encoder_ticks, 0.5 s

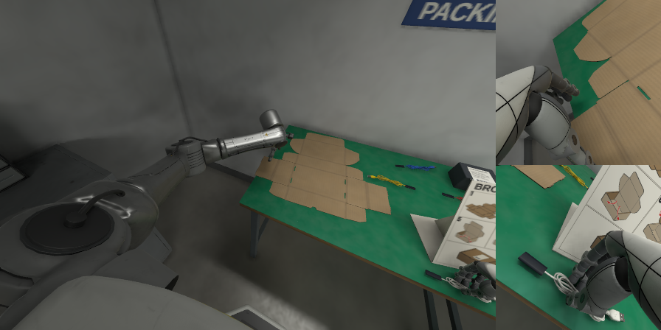R joints 5 72 -33 107 39 -39 40, 544 -497 820, -1 0 -100, 100 7 -1, 9, tips 16 33 135, 24 61 135, 6 56 135, -11 54 132. L joints 54 35 -53 75 40 -70 52, 787 221 886, -13 -1 -99, -99 -9 14, 104, tips 9 10 133, 25 -112 135, 7 -113 135, -11 -113 131. Torso joints 770. Base. Head 27 45. Camera 129 35 1471, 63 32 -71, 45 -89 0
2103,2870,1672,3269,2493,1608,2507,9,16,33,135,24,61,135,6,56,135,-11,54,132,2660,2450,1450,2899,2505,1255,2634,104,9,10,133,25,-112,135,7,-113,135,-11,-113,131,770,0,0,2048,2354,2557

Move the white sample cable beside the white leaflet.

2101,2861,1671,3263,2480,1609,2508,1,16,52,130,23,53,132,6,51,133,-11,51,130,2659,2450,1450,2900,2505,1254,2635,104,9,10,133,25,-112,135,7,-113,135,-11,-113,131,770,0,0,2048,2354,2557
